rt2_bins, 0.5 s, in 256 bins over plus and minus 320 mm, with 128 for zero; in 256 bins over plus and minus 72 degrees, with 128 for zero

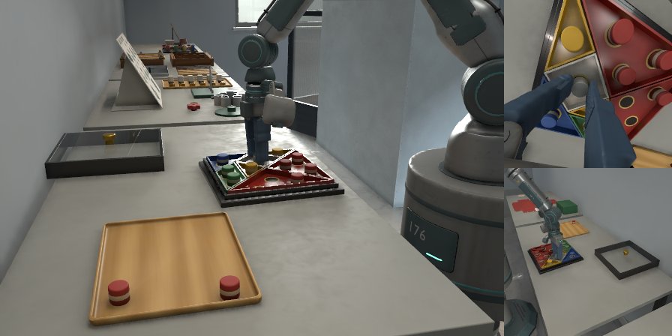R 391 -330 41, 1 9 -100, 0 100 9, 26. Base. Camera 854 653 394, -38 -86 -33, -91 41 0

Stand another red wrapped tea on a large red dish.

0 128 128 128 128 128 128 139 128 128 128
